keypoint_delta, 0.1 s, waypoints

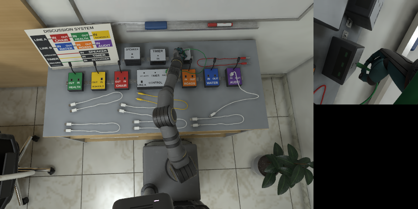R 182 1194 598, 74 48 47, -54 0 84, 1, tips 15 28 90, 16 46 92, 5 38 52. Base. Camera 1280, 2 97 23, 100 -2 0

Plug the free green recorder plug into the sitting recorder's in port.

R501516498497500504502500496t503519489i504484488m500500501 B500500500
